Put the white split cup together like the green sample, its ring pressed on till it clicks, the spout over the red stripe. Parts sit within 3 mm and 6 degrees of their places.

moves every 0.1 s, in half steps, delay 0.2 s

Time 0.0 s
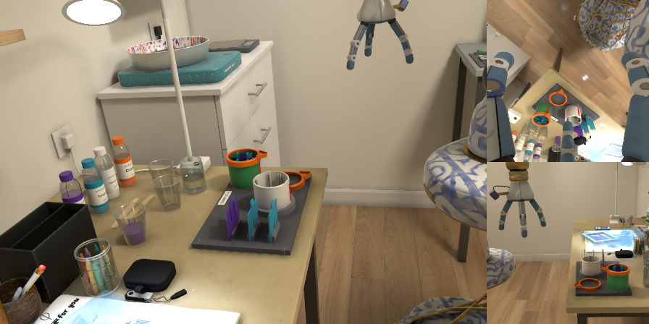C525 R572569530500600500498500400142t500418647i571541647m429541647e626488473

hold
R493498494500504500500t500506500i495497500m505497500
R483496488500508500500t500512500i490494500m510494500
R468492475500516500500i490494500m510494500
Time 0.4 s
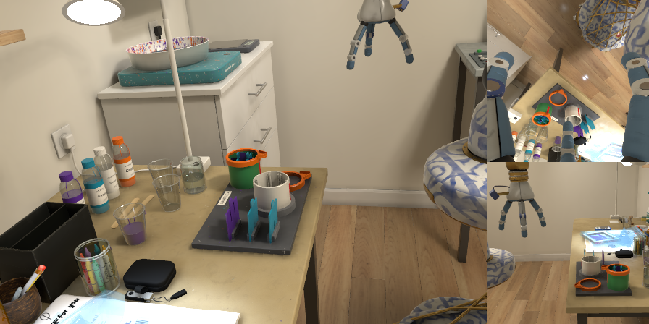C525 R572569529500600500497500400142t500419647i570540647m430540647e626488473

R452488463500526500500t500509499i491495499m509495499
R439486456500532500500t500506500i491495500m509495500
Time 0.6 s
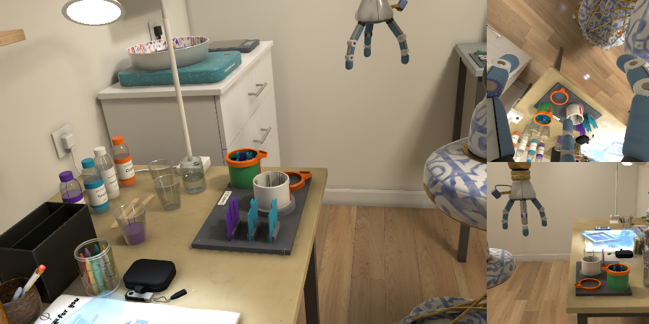C525 R568569527500600500491500400127t500428647i562536647m438536647e626488473

R434486454498534501500t500506500i490495500m510495500
R434486454498536501500t500506500i490494500m510494500
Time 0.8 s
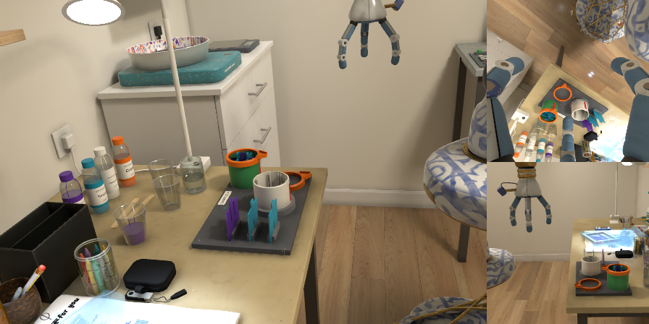C525 R564567523501600500482501402119t500432647i558534647m442534647e625488473

R435486451500536500500t500507500i490494500m510494500
R435486451500534500500t500507500i490494500m510494500
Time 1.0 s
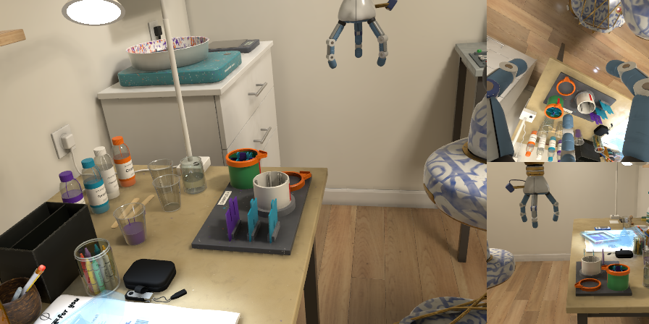C525 R557566518501600500469500405108t500435647i553531647m447531647e622488472

R435486451498534501500t500508500i490494500m510494500
R436486453498534501500t500508500i490494500m510494500
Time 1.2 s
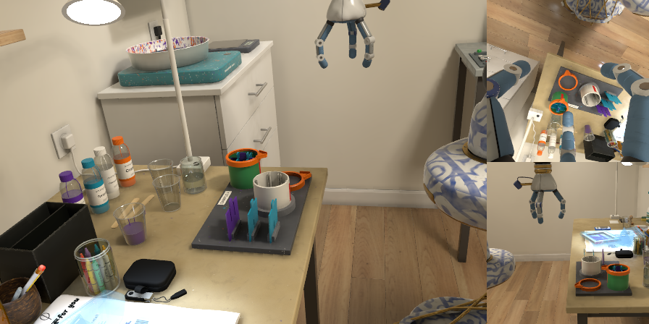C525 R547564511501600501454501411093t500441647i545526647m455526647e616488472

R435486451499536503500t500509500i490494500m510494500
R436486453499536503500t500509500i489494500m511494500
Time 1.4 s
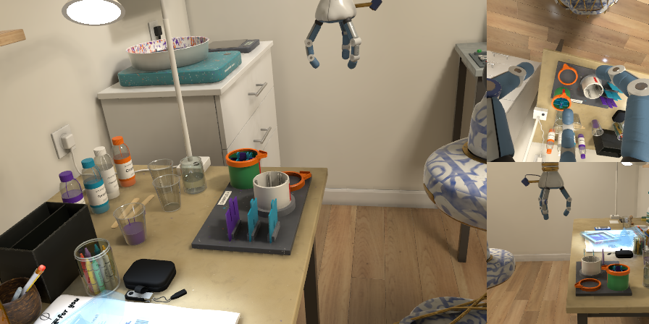C525 R540562506501600500443501418081t500445647i540523647m460523647e612489472

R434486454500534500500t500509500i489494500m511494500
R434498454500534500500t500512500i489494500m511494500
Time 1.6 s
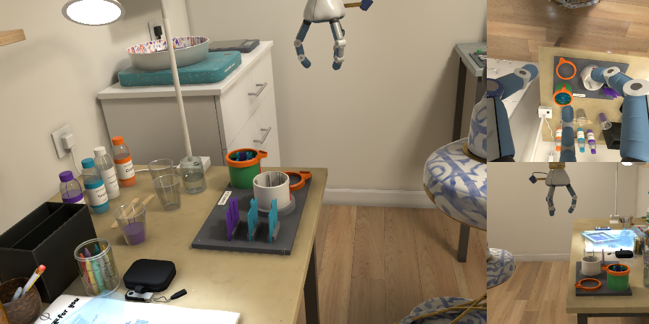C525 R533560501500600500432500427069t500451647i534520647m466520647e608489471

R436516453498534501500t500512500i489494500m511494500
R438536452498536501500t500512500i489493500m511493500
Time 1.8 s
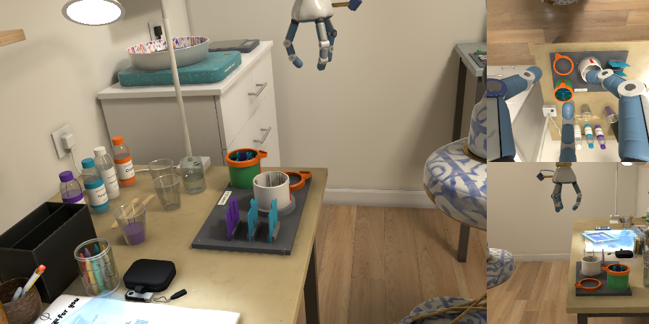C525 R526560496501600501423501436055t500457647i527516647m473516647e602491470

R435556451501536502500t500512500i490494500m510494500
R435568451501534502500t500512500i495497500m505497500
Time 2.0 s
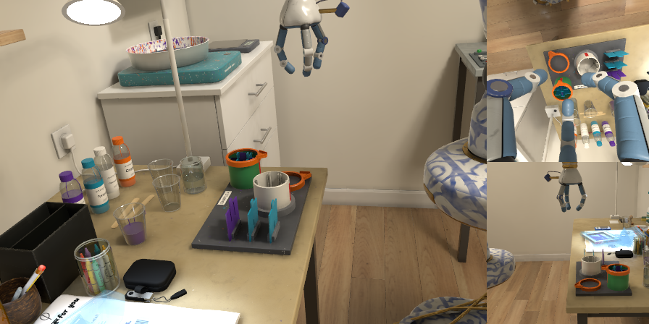C525 R519564490501600500415501448040t500465647i521513647m479512647e595493469

R436572453499534503500t500512500i496498500m504498500
R437572455499534503500t500505500i497498499m503498499
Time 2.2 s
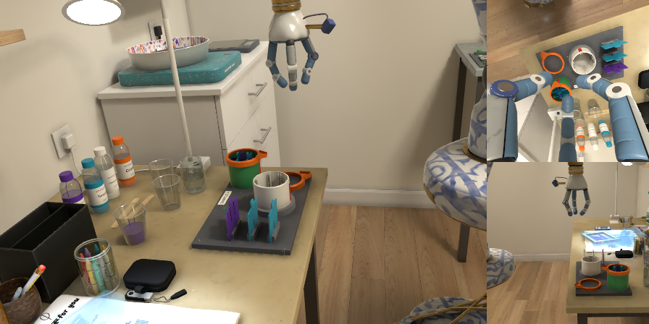C525 R513569486501600501410501457030t500470647i517510647m483510647e592494468

R436572453499536503500t500512494i482490490m518490490
R436572453500536500500t500503500i499500500m501500500
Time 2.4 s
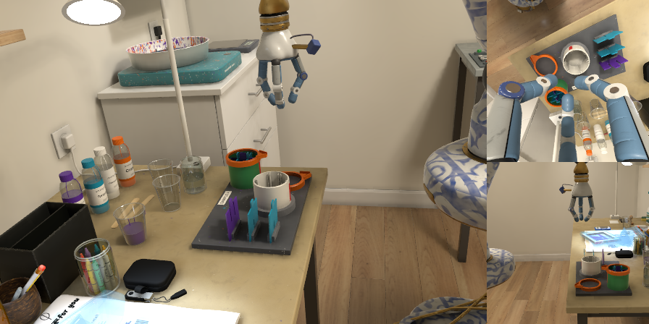C525 R506577481501600500405501469023t500477647i516509647m484509647e585497466

R437572455500534500500t500506498i494496497m506496497
R434572454499534503500t500515493i484491488m516491488
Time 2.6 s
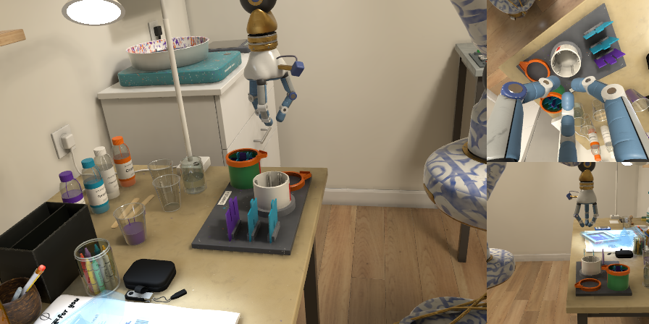C525 R497587474501600500401501485005t500484644i507504643m493504643e574504462

R434572454499536503500t500500501i506503502m494503502
R437572455501534502500t500496503
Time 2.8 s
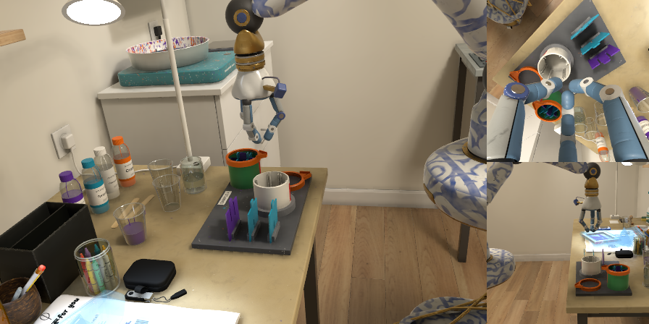C525 R490595469501600500400501498002t500487643i506503643m494503643e567510459

R438570456501532502500
R449556462499528503500
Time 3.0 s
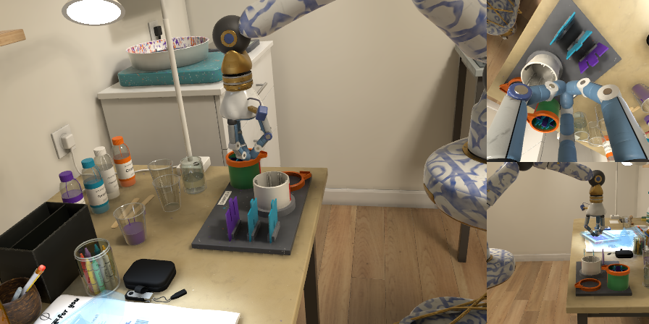C525 R485601465501600500400501509003t500488644i508503643m492503643e563514458

R464538475499520503500
R481520487499510503500
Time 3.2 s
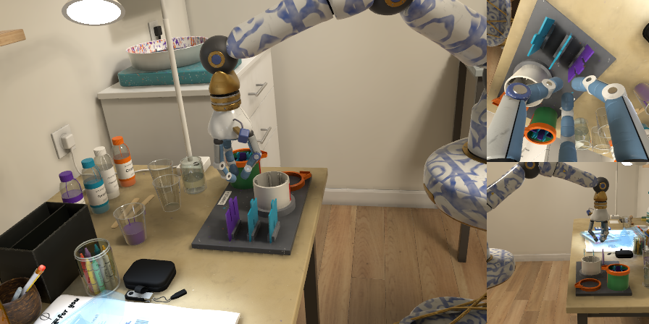C525 R478608460502600500402502520016t500483646i514508646m486507646e556522455

hold
hold
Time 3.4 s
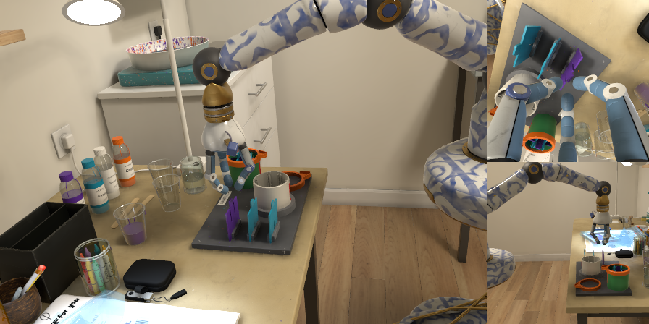C525 R475612457501600500404501527017t500483646i515508646m485508646e552529454

hold
hold
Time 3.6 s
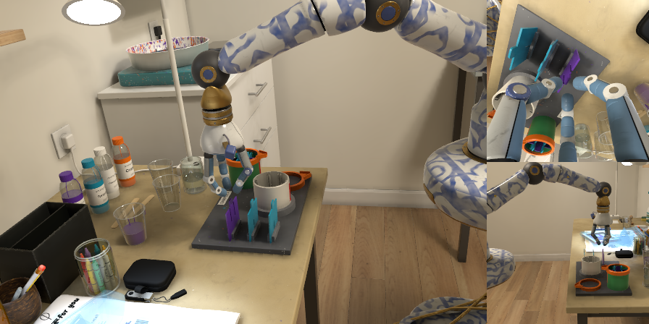C525 R474612457501600500404501527018t500483646i515508646m485508646e552529454

R496520506
R495538509501500502500t500503500i498499500m502499500
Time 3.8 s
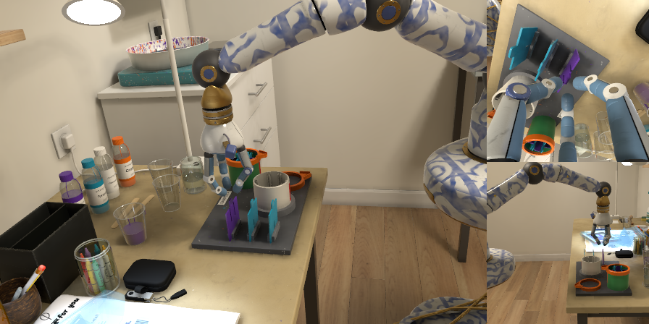C525 R474612457500600500404500527018t500483646i515508646m485508646e552529454

R496542506t500505500i496498500m504498500
R501534502
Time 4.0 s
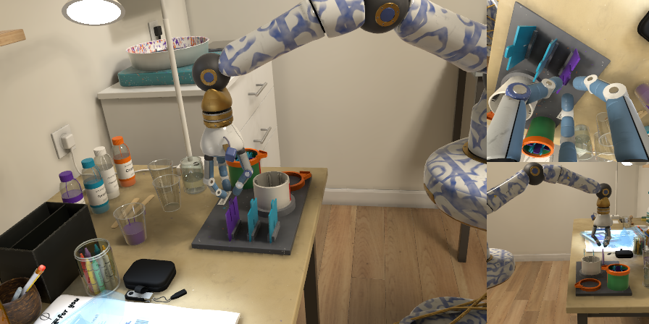C525 R474615458500600500404500527018t500483646i515508646m485508646e552530454

R501524502t500505500i496498500m504498500
R500510500t500505500i496498500m504498500
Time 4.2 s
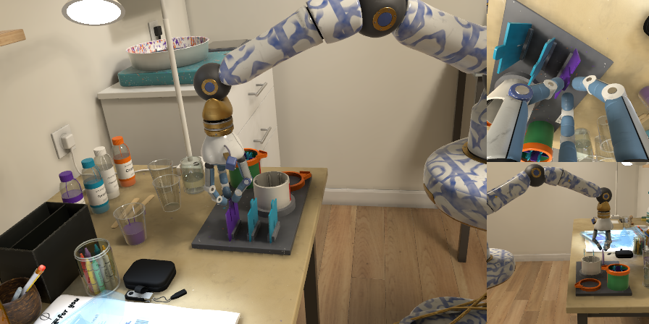C525 R474619459500600500404500527012t500486647i513507646m487507646e551531454

Rt500505500i496498500m504498500
Rt500501499i499499499m501499499
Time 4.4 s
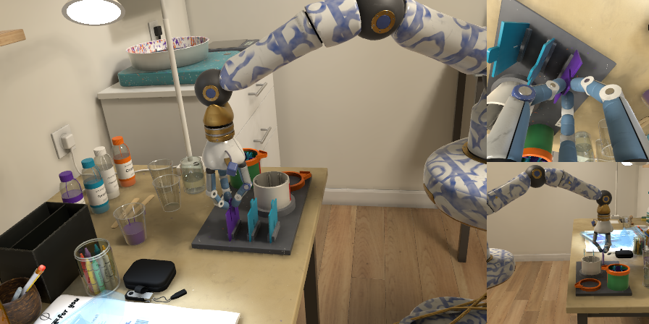C525 R474621459500600500404500527008t500489647i511506647m489506647e550532454

Rt500506496i492494494m509494494
Rt500513492i484490489m516490489
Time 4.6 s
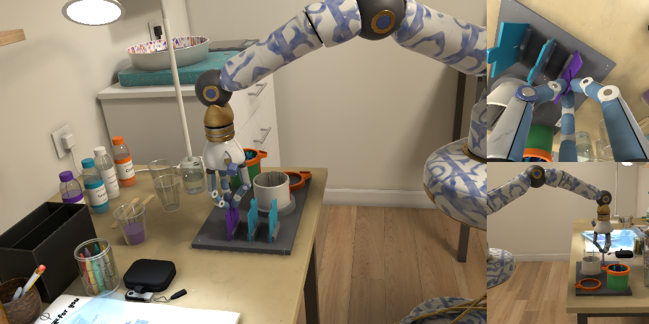C525 R474621459500600500404500527006t500490647i509506647m490506647e550532454

Rt500517490i481488486m519488486
Ri484489488m515489488
